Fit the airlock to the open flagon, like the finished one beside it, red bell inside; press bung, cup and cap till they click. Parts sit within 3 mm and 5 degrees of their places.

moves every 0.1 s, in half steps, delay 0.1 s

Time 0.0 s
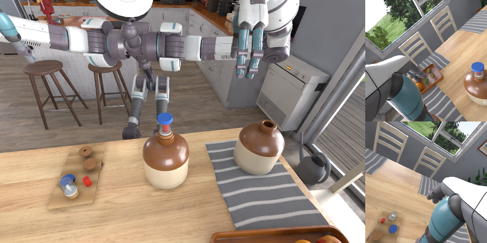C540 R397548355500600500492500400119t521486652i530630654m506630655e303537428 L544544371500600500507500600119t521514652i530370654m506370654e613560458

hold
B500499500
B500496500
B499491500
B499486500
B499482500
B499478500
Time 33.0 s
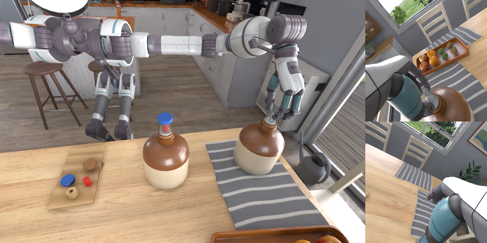C540 R326548365500600500493500400119t521486652i530630654m506630655e233537438 L584585369500600500481500598028t522467653i530418654m506419654e547572494

L503522501
L502526499
L504530499
L504534499
L504534499
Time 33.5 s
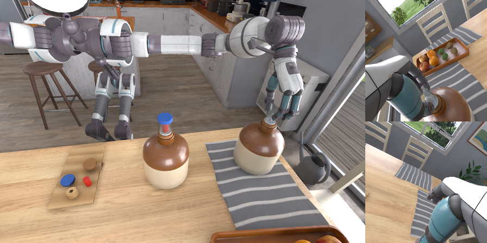C540 R326548365500600500493500400119t521486652i530630654m506630655e233537438 L584586369501600499481501598028t522467653i529418654m506419654e547572495

hold
hold
L504516499t501483495i500511497m500506498
L504500499t499500500i500501500m500501500
L504500499t500501500i500499500m500499500
L503500501
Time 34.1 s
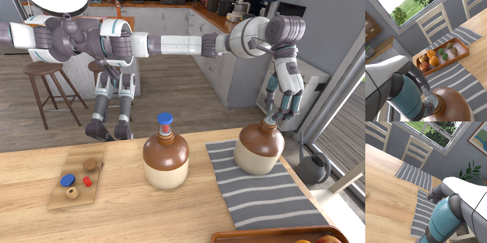C540 R327549365500600500493500400119t521486652i530630654m506630655e233537438 L584585369500600500481500598031t522469653i530417654m506419654e547572494

Lt500499500i500499500
L501496502t499500500i500499500m500499500
L502478499t499504500i500495500m500495500
L496456498t499505500i500493500m500492500
L471442493m500494500
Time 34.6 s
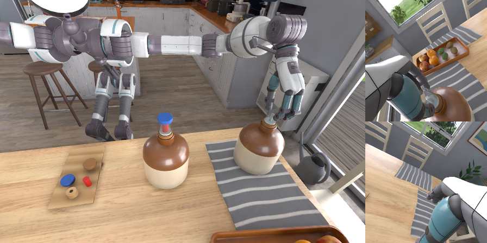C540 R327548365500600500493500400119t521486652i530630654m506630655e233537438 L585583369500600500481500598038t521472653i530412654m506414654e547572492

L442442489t500501500i500499500
L411450483500498500500
L393464481
L383474478
L381480477501498502500
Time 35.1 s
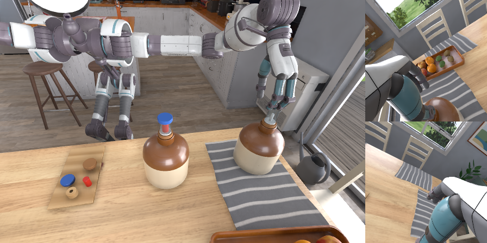C540 R327548365500600500493500400119t521486652i530630654m506630655e233537438 L563570365500600500480500598043t521474653i530410654m506410654e547571488

L379484476
L379488476500498500500
L379490476500498500500
L379492478
L379496478501498502500e492492457
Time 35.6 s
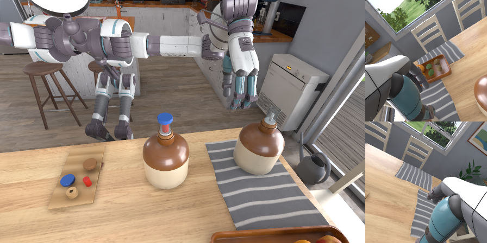C540 R327548365500600500493500400119t521486652i530630654m506630655e233537438 L536567359501600500478500598043t521474653i530410654m506410654e546571480

Re501504497 L381498477501496502500e487488453
L379500476
L378502477
L374504475500498500500
L381510477500496500500
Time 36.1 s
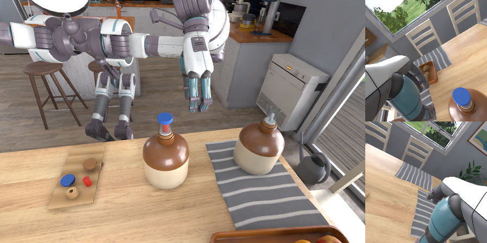C540 R327548364500600500493500400119t521486652i530630654m506630655e233537437 L503567352500600500475500597043t521474653i530410654m506410654e542568467

L381512477e476490432
Re499496503 L381514477501498502500e473488431
L381520477501498502500e468490428
L381528477500496500500e467496426
L382532476e463496428
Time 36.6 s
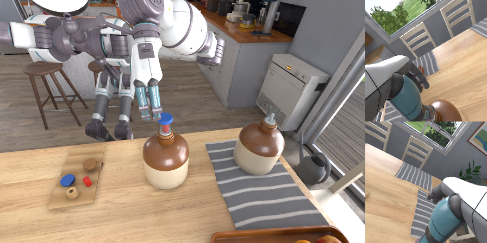C540 R327549365500600500493500400119t521486652i530630654m506630655e233537437 L476570347500600500473500596043t521474653i530410654m506410654e535566449

L386538478500498500500
L387544480501498502500
L392556479
L397564480500498500500e457510437
L406574482500498500500
